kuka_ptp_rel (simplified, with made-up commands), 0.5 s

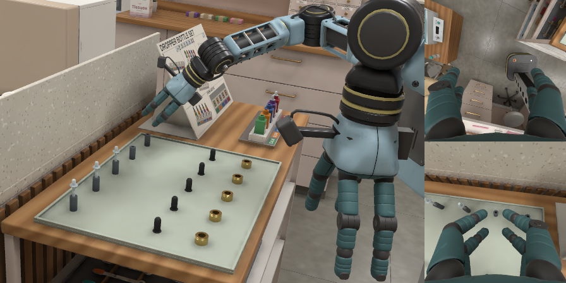R joints 112 71 -123 106 -122 51 -30, 585 -382 998, 62 -13 -77, -20 -98 1, 23, tips 19 -20 131, 19 20 131, -19 20 131, -19 -20 131. L joints 162 85 -133 112 -74 115 -62, 358 403 1162, 0 0 -100, 0 -100 0, 112, tips 19 66 131, 19 -66 131, -19 -66 131, -19 66 131. Torso joints 726. Base. Camera 564 903 1459, -10 -92 -38, -99 6 10

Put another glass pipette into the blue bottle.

R: PTP_REL {A1 -8.39, A2 -18.59, A3 3.63, A4 -18.37, A5 5.23, A6 -5.50, A7 -2.08}
R: GRIP(23.4)
L: PTP_REL {A1 0.10, A2 0.11, A3 0.07, A4 0.16, A5 0.02, A6 0.13, A7 0.12}
